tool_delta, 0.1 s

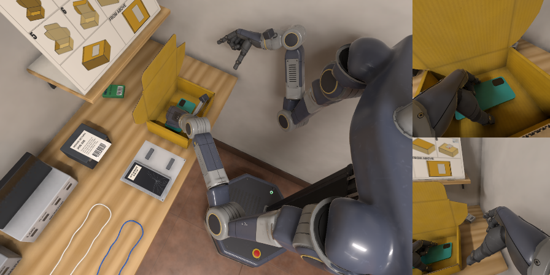R 155 657 667, -57 80 -20, -52 -16 84, 72, tips 15 -12 123, 15 106 124, 6 44 75, -10 40 67, -21 39 60. L -6 873 522, 19 88 44, 91 0 -41, 61, tips 15 7 124, 15 -95 127, 6 -44 72, -10 -41 63, -22 -39 57. Base. Camera 889, 10 90 43, 99 -11 0

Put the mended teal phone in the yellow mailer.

R500500500500500500499t500500500i500500500m500499501r500500500l500500500 L500500500500500500472t501476503i501514502m500500497r500500497l501499498 B500500500
